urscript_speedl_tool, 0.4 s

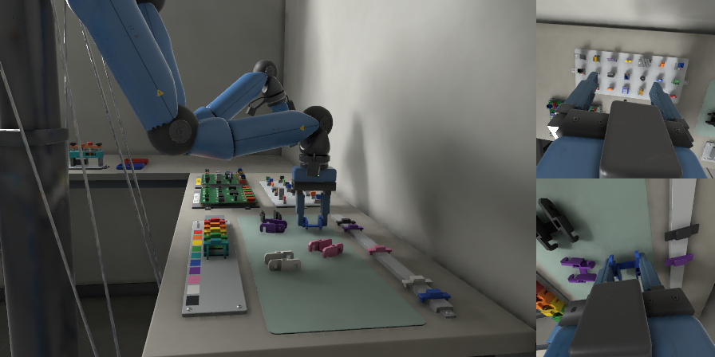R 107 254 910, 0 100 0, 100 0 5, 45. L 75 96 1311, 38 91 18, 7 16 -98, 94. Base. Camera 278, 0 17 99, 100 -2 0

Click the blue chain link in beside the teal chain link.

speedl(in_tool([-0.109, -0.111, -0.099, -0.01, 0.00, -0.06]), a=5) # right
rq_move(159) # right
speedl(in_tool([0.000, 0.000, 0.000, 0.00, 0.00, 0.00]), a=5) # left
rq_move(0) # left
set_base([0.000, 0.000, 0.000])
